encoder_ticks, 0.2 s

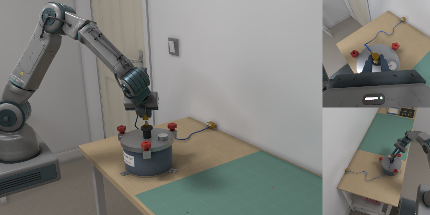R joints 27 29 -31 104 56 82 44, 463 -254 213, 41 57 -71, 81 -58 0, 21. Torso joints 488. Camera -119 -1379 645, 48 82 -31, 86 -51 -5
2352,2375,1691,3229,2688,2978,2547,21,488

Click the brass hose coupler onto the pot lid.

2347,2380,1697,3238,2696,2962,2539,9,488
